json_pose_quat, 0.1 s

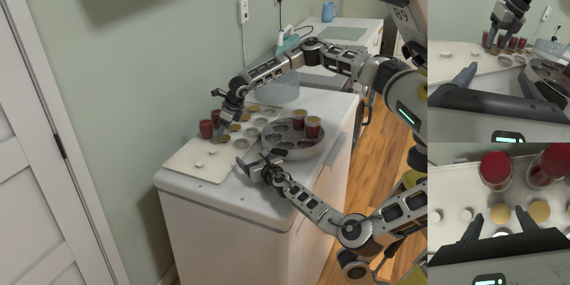R 565 -440 904, 35 -16 -92, -42 -91 0, 70. L 477 -261 897, 37 -92 -9, -93 -37 0, 90. Base. Camera 566 759 1619, 3 -84 -54, -99 3 -10
{"right": {"position": [0.565, -0.440, 0.904], "rotation": [0.043, 0.959, -0.208, 0.190], "gripper": 0.070}, "left": {"position": [0.477, -0.261, 0.897], "rotation": [0.378, 0.611, -0.415, 0.559], "gripper": 0.090}, "base": [0.000, 0.000, 0.000]}

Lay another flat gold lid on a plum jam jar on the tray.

{"right": {"position": [0.566, -0.441, 0.897], "rotation": [0.044, 0.958, -0.207, 0.194]}, "left": {"rotation": [0.378, 0.610, -0.415, 0.559]}}
